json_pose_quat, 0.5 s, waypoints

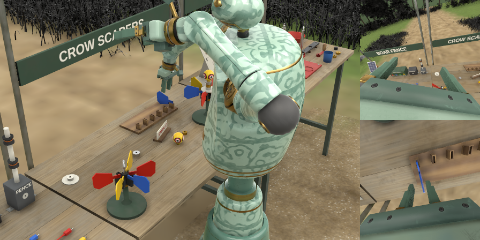R 314 -687 109, 13 -8 -99, 59 81 1, 30. L 348 257 736, 84 -45 -32, -55 -73 -42, 110. Base. Camera 197 1505 1221, 2 -86 -51, -100 -2 0
{"right": {"position": [0.314, -0.687, 0.109], "rotation": [0.074, 0.308, 0.948, -0.020], "gripper": 0.030}, "left": {"position": [0.348, 0.257, 0.736], "rotation": [0.010, 0.723, -0.370, 0.584], "gripper": 0.110}, "base": [0.000, 0.000, 0.000]}

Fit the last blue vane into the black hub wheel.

{"right": {"position": [0.324, -0.689, 0.052], "rotation": [0.076, 0.307, 0.948, -0.023]}}
